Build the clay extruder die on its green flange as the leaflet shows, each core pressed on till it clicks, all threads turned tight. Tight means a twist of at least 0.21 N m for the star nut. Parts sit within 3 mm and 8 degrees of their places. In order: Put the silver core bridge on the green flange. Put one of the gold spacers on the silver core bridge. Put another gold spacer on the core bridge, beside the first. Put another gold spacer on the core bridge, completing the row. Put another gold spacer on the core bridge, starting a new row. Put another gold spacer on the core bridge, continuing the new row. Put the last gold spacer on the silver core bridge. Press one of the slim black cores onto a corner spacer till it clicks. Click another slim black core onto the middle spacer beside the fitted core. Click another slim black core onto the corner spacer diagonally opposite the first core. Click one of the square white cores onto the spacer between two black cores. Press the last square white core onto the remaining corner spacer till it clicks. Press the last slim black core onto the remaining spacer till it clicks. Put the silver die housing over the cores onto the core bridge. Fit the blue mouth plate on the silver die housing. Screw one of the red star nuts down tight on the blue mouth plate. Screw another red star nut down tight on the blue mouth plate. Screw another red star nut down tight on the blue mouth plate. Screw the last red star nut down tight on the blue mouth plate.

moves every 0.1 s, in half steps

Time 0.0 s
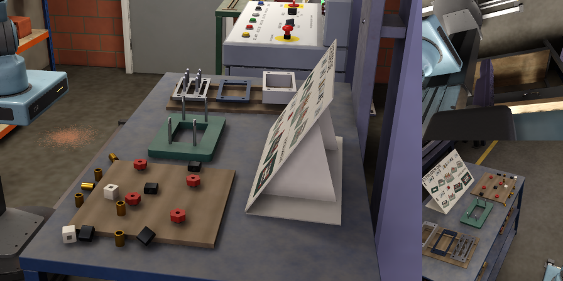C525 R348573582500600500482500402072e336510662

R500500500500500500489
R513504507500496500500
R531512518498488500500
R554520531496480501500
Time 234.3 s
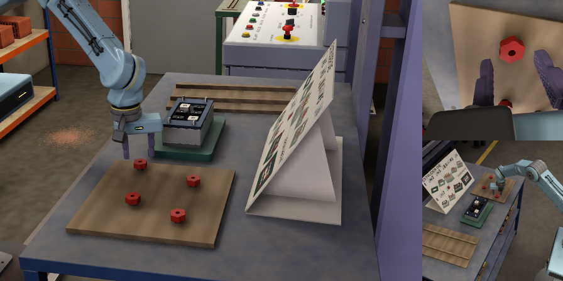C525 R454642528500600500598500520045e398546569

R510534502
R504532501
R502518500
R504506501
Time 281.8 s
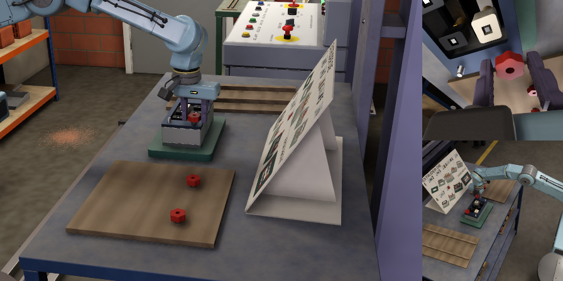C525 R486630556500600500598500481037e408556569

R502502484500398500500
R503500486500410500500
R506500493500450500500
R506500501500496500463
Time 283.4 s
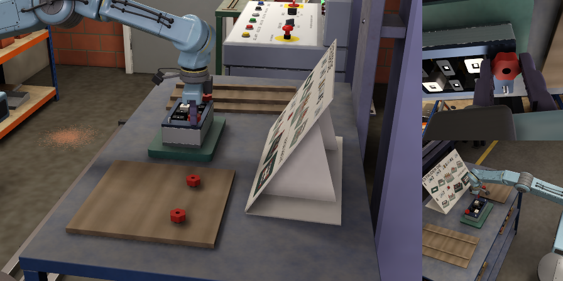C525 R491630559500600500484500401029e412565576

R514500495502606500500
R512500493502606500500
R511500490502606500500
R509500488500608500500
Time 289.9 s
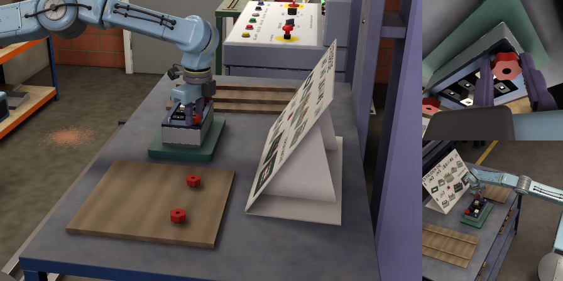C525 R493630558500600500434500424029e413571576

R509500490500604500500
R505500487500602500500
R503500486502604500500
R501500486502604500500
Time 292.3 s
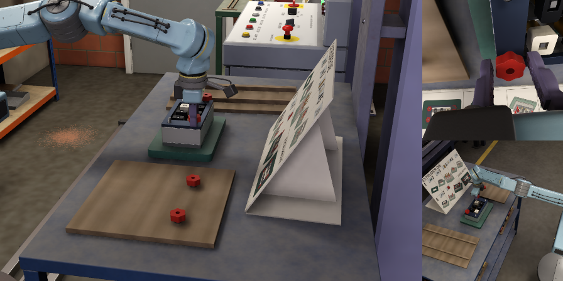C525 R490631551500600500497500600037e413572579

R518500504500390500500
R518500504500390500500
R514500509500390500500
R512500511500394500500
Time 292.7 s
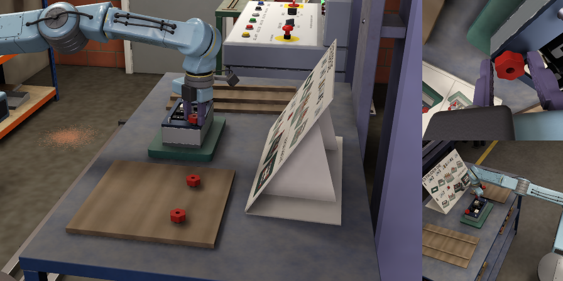C525 R494631552500600500424500565037e414577572

R507500514500396500500
R505502515500396500500
R502500517500396500500
R500500516500396500500
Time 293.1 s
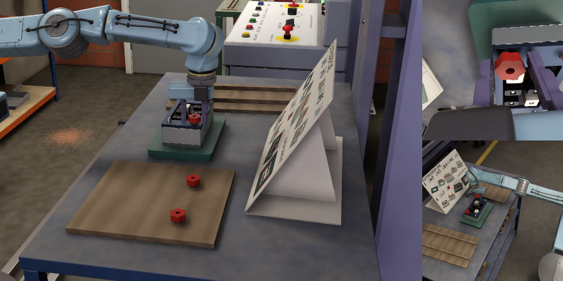C525 R495631555500600500400500493037e414580570

R496498516500398500500
R492500517500400500500
R491500512500400500500
R489500512500396500500e495468523
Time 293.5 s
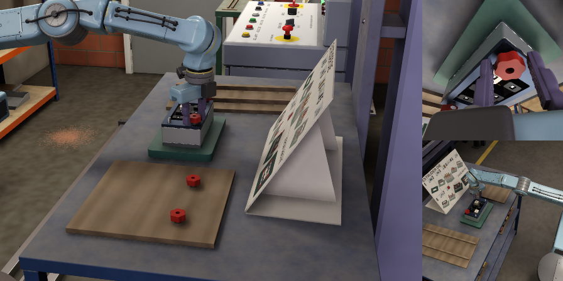C525 R493631558500600500433500425037e414573574

R486500509500394500500
R484498507500396500500
R485498505500396498500
R484500500500394498500
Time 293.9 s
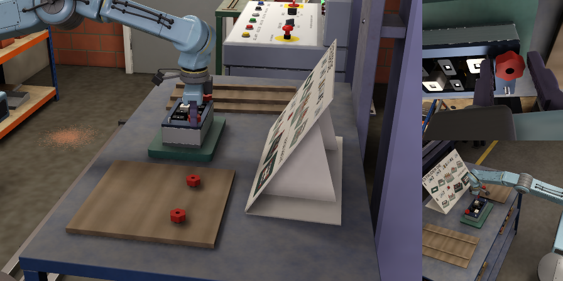C525 R490631560500600501507501400037e412565577

R484500496498404500500
R493500494498444500500
R501500494500492500463
R507500497500548500500
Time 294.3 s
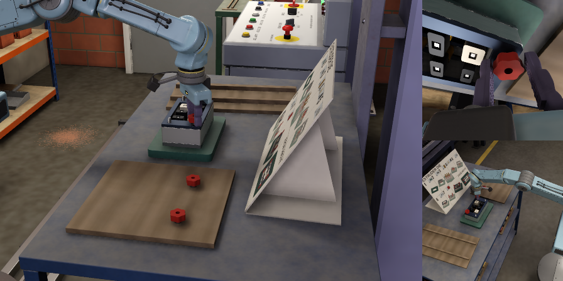C525 R489630559500600500534500406031e411561576

R513500499500590500500
R515500499500606500500
R513500497500610500500
R514500495502608500500
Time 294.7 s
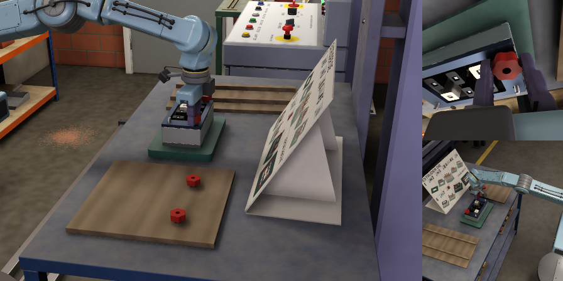C525 R492631558500600500458500409029e412567577

R512500493502606500500
R511500490500604500500
R507500489500604500500
R505500487502604500500
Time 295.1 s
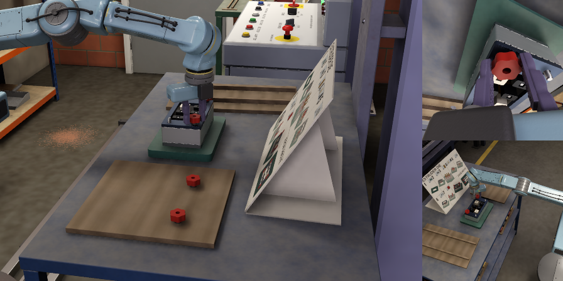C525 R494631556500600500406500465029e414573575

R503500486502602500500
R499500485500602500500
R497500487500602502500
R495502486501606502500
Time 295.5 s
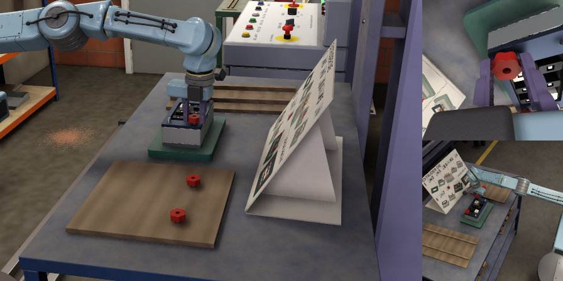C525 R494631554500600500409500541029e414576573

R493502488502606500500
R490500489500606500500e500488525
R488502491500608502500
R487502495501608502500
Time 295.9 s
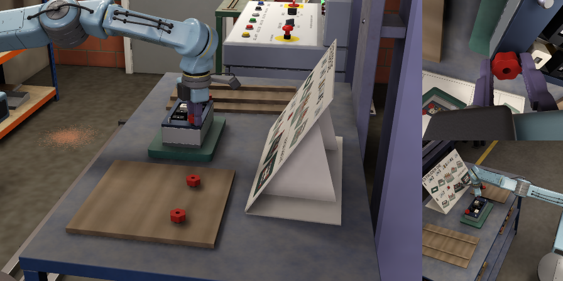C525 R492631552500600500467500594029e414574576

R484502496501610502500
R485502501502606500500
R489502502500570500500
R496500501500526500500
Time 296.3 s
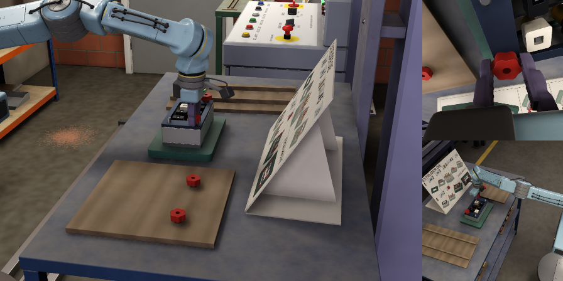C525 R489631552500600500528500596029e413572582

hold
hold
R498500500500498500510
R499500498500492500508
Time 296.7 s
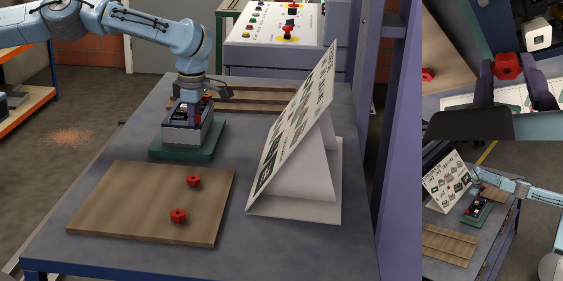C525 R489631551500600500528500596034e413572582

R505500495500454500500
R514500495500412500500
R517500498500394500500
R516500504500392500500
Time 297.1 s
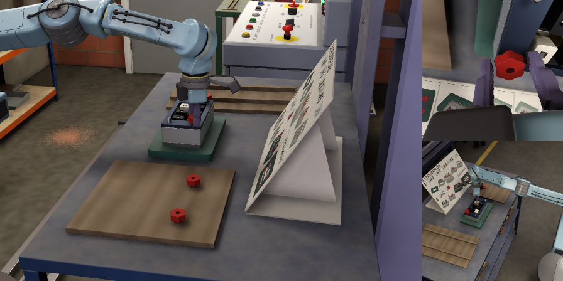C525 R492631551500600500466500594038e414574576

R515500508500392500500
R512502511500394500500
R509500512500394500500
R507498516500396500500
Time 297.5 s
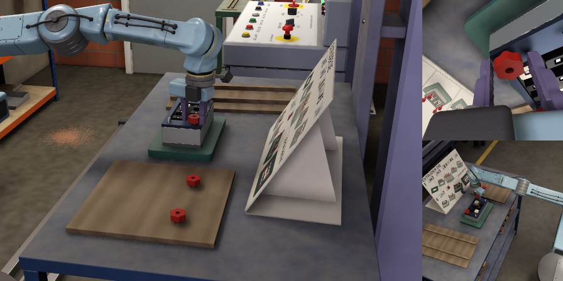C525 R494631553500600500409500541038e414578571

R505500515500398500500
R502502517500398500500
R498502516500398500500
R494500515500398500500
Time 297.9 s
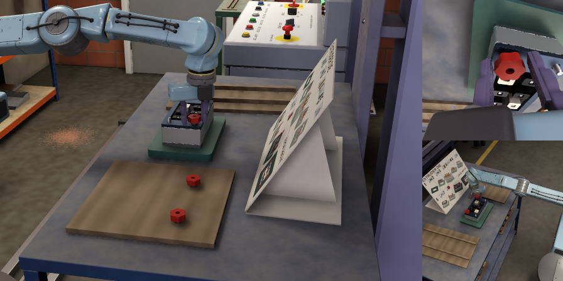C525 R494631557500600500406500465038e414578571

R492498515500398500500e495468532
R491498512500398500500e493466531
R487500511500396500500e490462524
R484500508500396498500
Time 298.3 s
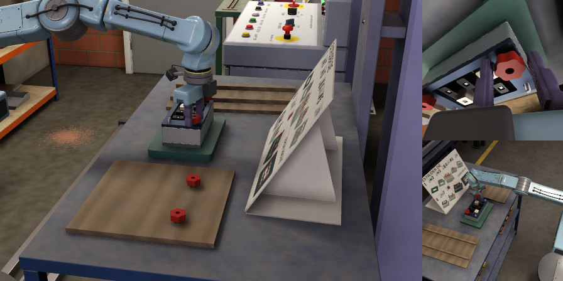C525 R492631559500600501458500409038e413571577

R484500507500396498500
R485498503498396500500
R488500497498418500500
R495498495500460500500
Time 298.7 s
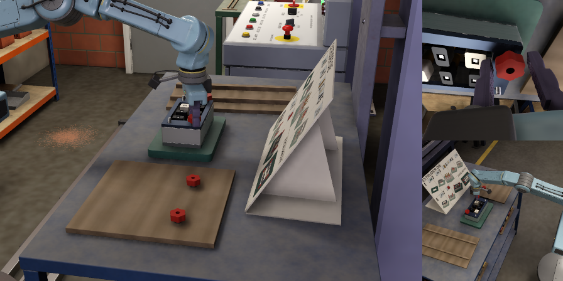C525 R489631559500600500522500403038e411563578

R501500494500516500463
R509502496500568500500
R513500499500598500500
R515500495500606500500
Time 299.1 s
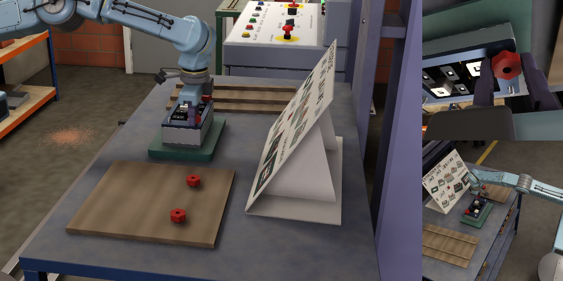C525 R491631559500600500472500404030e412566578

R514500493500608500500
R512500491500606500500
R509500490500604500500
R507500487500604502500
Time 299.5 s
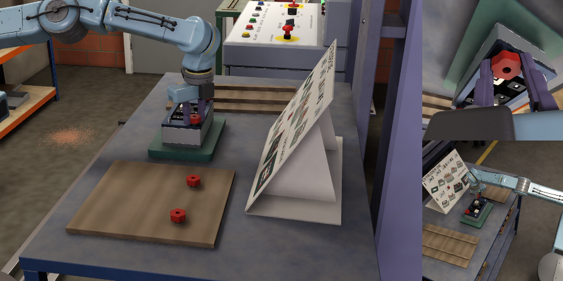C525 R493631557500600500412500452030e413572576

R506502485501604502500
R502500484502606500500
R499500485500604500500
R495500485500604500500
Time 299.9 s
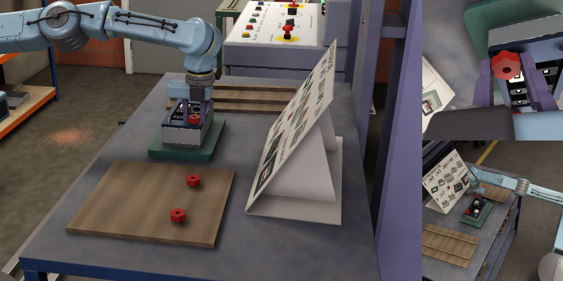C525 R494631554500600500404500528030e414576573

R493502486500606502500
R491502488500606502500
R488502489500606502500e497492522
R485502492501610502500e497494530
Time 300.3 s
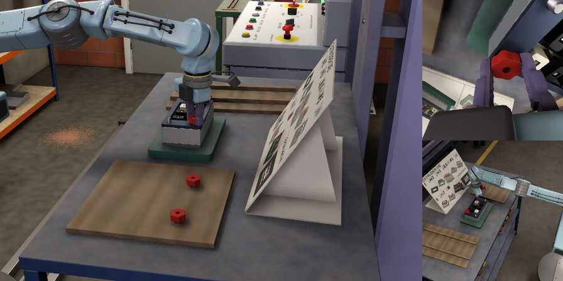C525 R492631552501600500453500588030e414575575

R483502494501610502500
R482502498501608502500
R481502502501610502500
R485502505501598502500
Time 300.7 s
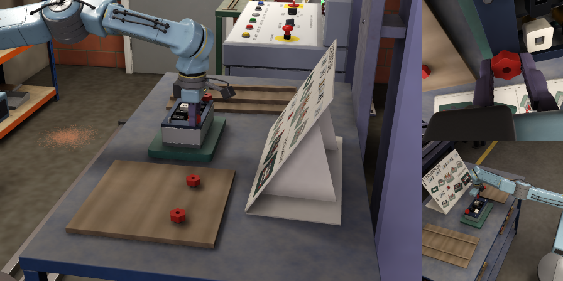C525 R489631551501600499532500595030e413573582

R489502504501558502500
R493502503502520500500
R496502501502504500500
hold
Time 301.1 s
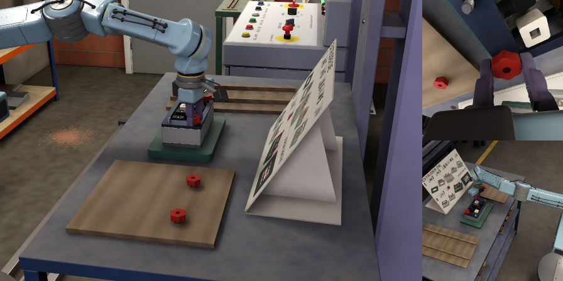C525 R489631552500600500548500588030e413573584

R496502501502500500510
R496502501502500500507
R496502499502488500500
R505500495500448500500
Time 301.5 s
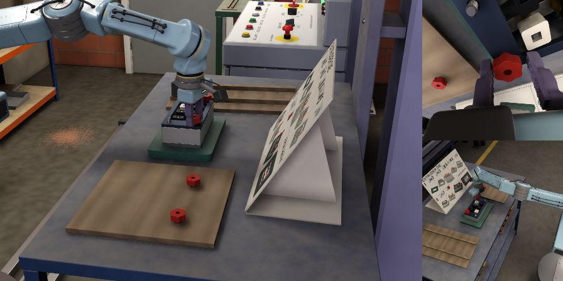C525 R488631552500600500540500592037e413573585

R512500493500410500500
R517498496500392500500
R518500500500390500500
R515500506500390500500
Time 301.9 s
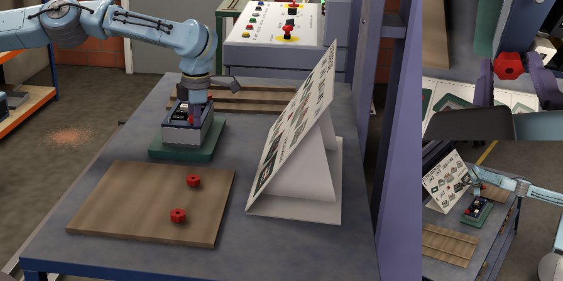C525 R492631551500600500463500593037e414574577

R515500508500390500500
R514498511500390500500
R509500512500394500500
R505502515500398500500
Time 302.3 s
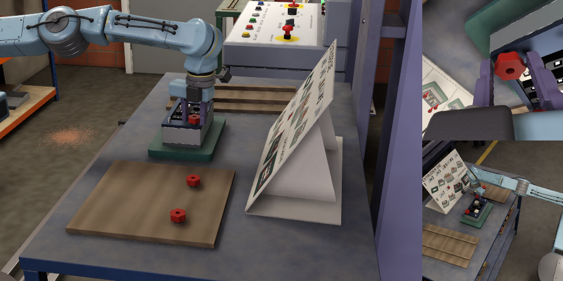C525 R494631554500600500407500536037e414579570

R502500517500398500500
R501500515500400500500
R498500516500400500500
R494500515500400500500
